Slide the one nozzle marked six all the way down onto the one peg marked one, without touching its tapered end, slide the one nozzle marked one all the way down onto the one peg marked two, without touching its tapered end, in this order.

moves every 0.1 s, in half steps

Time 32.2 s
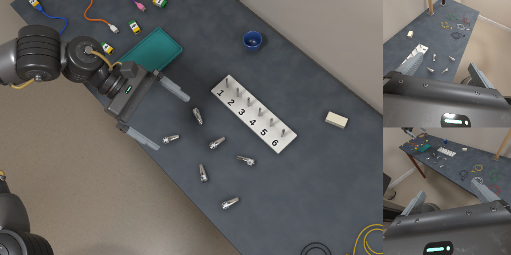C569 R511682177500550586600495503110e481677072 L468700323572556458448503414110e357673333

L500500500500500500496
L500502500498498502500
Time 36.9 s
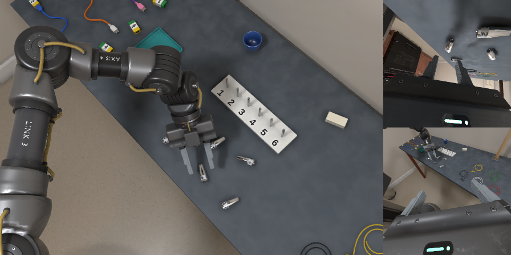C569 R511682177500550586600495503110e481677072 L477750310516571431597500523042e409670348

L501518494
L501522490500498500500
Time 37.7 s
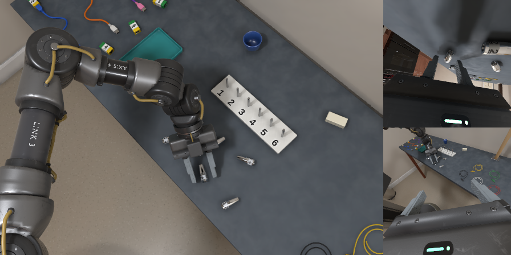C569 R511682177500550586600495503110e481677072 L478758307518571432597500525042e412672348

hold
hold
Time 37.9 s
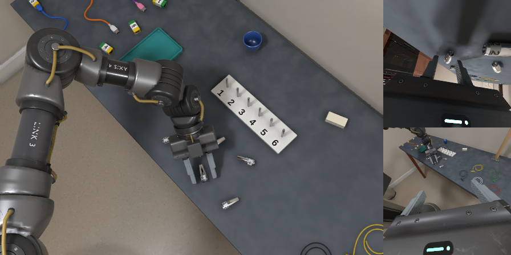C569 R511682177500550586600495503110e481677072 L478759307517571431597500525042e412672348

L500500500500500500494
hold
hold
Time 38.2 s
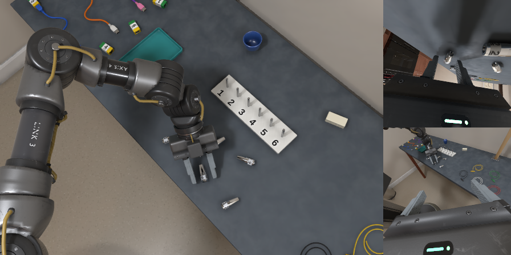C569 R511682177500550586600495503110e481677072 L478759307517571431597500525036e412672348

hold
L500500500500500500494
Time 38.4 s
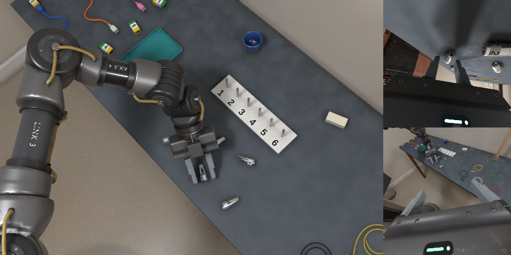C569 R511682177500550586600495503110e481677072 L478759307517571431597500525030e412672348

hold
L500500500500500500494
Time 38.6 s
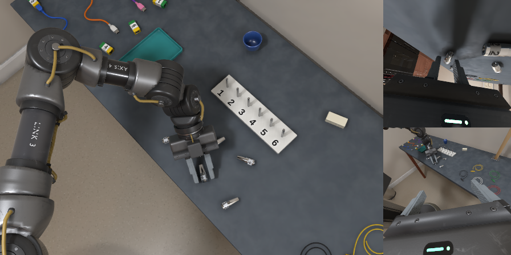C569 R511682177500550586600495503110e481677072 L478759307517571431597500525024e412672348

hold
L500498500500500500494
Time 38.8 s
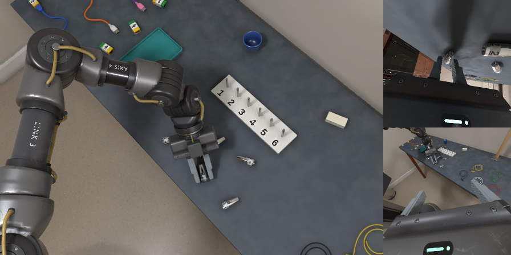C569 R511682177500550586600495503110e481677072 L478759307517571431597500525018e412672348

hold
L500500500500500500494
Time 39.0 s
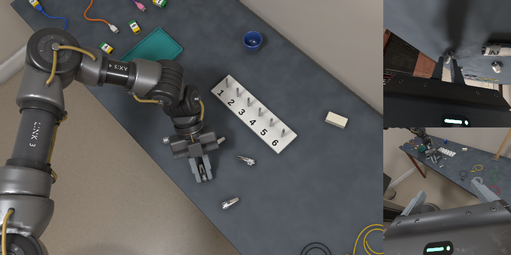C569 R511682177500550586600495503110e481677072 L478759307517571431597500525015e412672348

hold
L500500500500500500494
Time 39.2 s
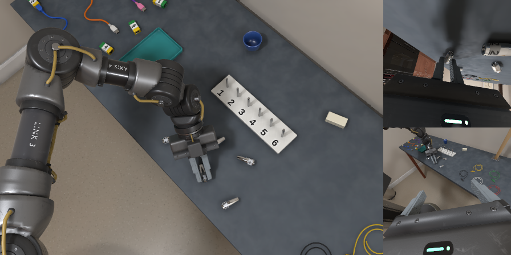C569 R511682177500550586600495503110e481677072 L478759307517571431597500525015e412672348

hold
L498498500
L498490500
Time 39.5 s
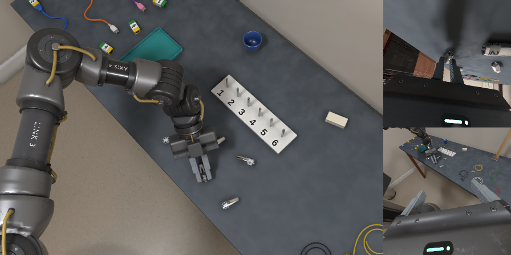C569 R511682177500550586600495503110e481677072 L478759307517571431597500525015e412672348

L500478500
L500462500
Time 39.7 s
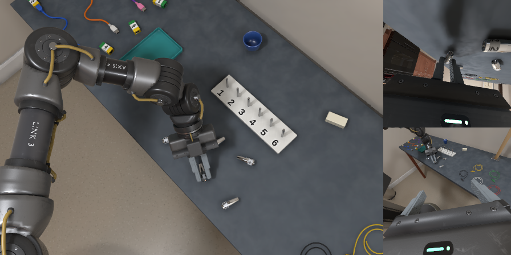C569 R511682177500550586600495503110e481677072 L478756307518571432597500525015e411671348

L500452498
L500458498
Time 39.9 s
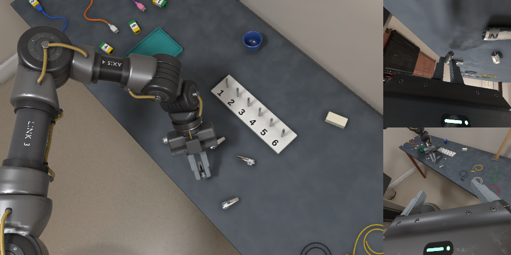C569 R511682177500550586600495503110e481677072 L478751307518571432597500525015e409670348

L500472500
L500486500
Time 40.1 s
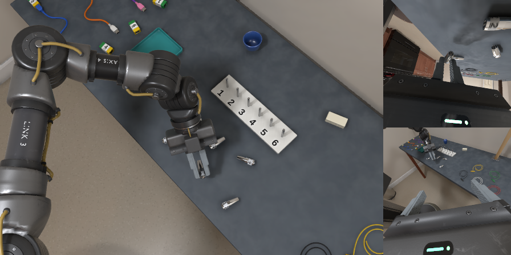C569 R511682177500550586600495503110e481677072 L478748307518571432597500525015e407670348

hold
hold
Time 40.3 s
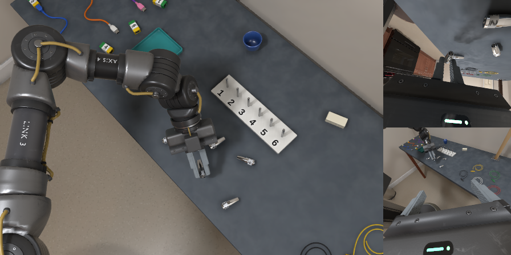C569 R511682177500550586600495503110e481677072 L478747307517571431597500525015e407670348

hold
L500498502504500496500
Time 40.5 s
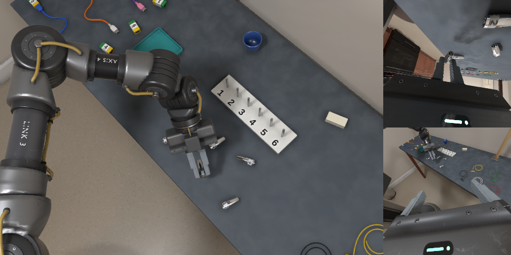C569 R511682177500550586600495503110e481677072 L478747307518571432597500525015e407670348

L503494508509500489500e480506500
L503490514514500480500e464502500
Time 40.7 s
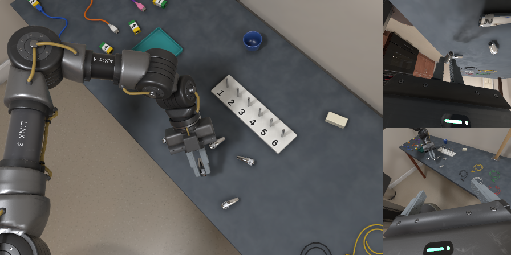C569 R511682177500550586600495503110e481677072 L479746308522572435597493525015e405670348

L504486518520500476500
L504488524524500475500
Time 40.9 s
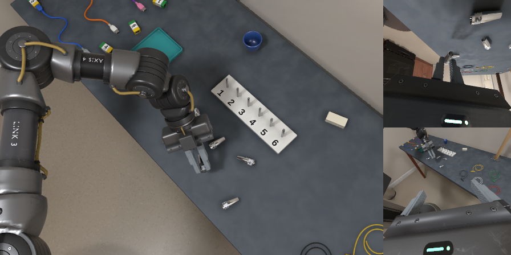C569 R511682177500550586600495503110e481677072 L479745310528575441596482523015e401669348

L507486527526500475500
L507486533528502477500
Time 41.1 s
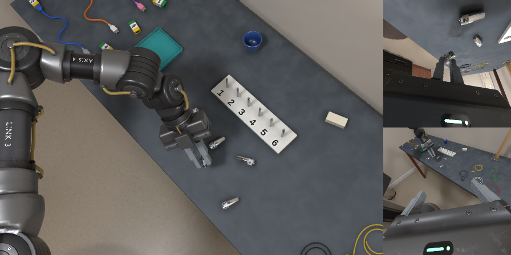C569 R511682177500550586600495503110e481677072 L480744314535578448593471521015e396669347

L510488535530502479500
L510488537532504481500
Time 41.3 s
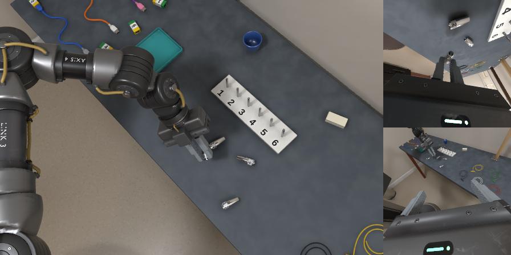C569 R511682177500550586600495503110e481677072 L481743318541580457591462516015e393668347

L510488543534504482500
L513490547535504486500
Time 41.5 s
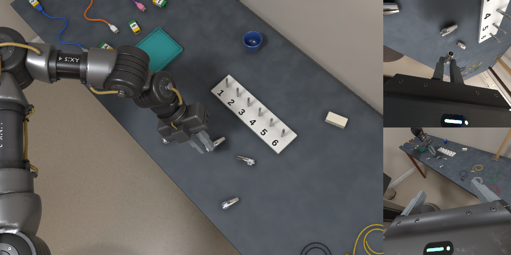C569 R511682177500550586600495503110e481677072 L482741323545583467589455508015e391667346

L513490549535506488500
L513490551533506489500
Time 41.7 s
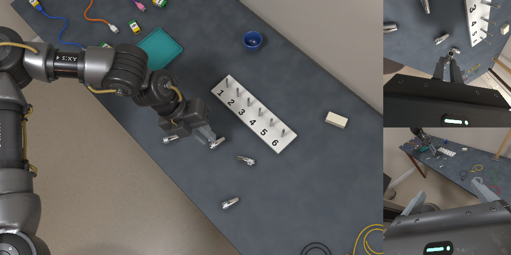C569 R511682177500550586600495503110e481677072 L484740328548584477587450500015e390666346

L513492553535506490500e494504501
L514494555537508492500
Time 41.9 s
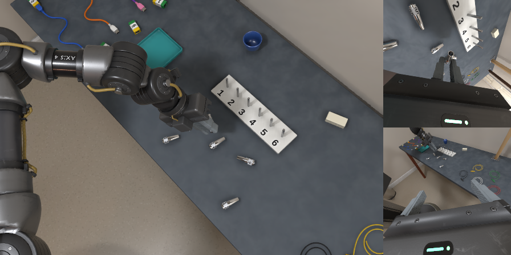C569 R511682177500550586600495503110e481677072 L485739334551585487585448491015e390666346

L514496555535508492500
L514498555536506494500
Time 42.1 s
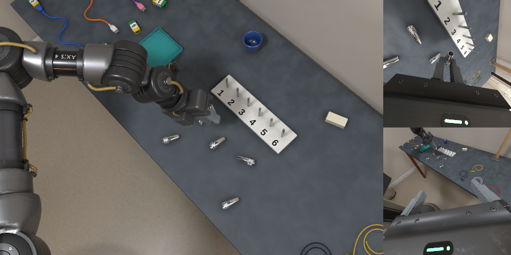C569 R511682177500550586600495503110e481677072 L487739340553585497583448481015e390666346

L513496553536506496500
L513496551538506496500
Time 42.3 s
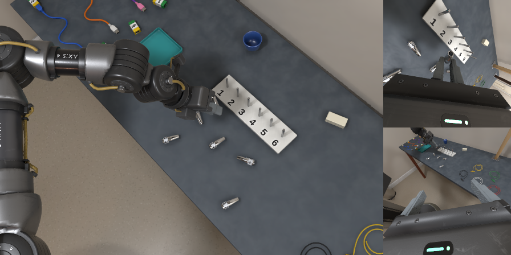C569 R511682177500550586600495503110e481677072 L488739346554584507582450472015e391666346

L513498549538506498500
L511500547538504500500
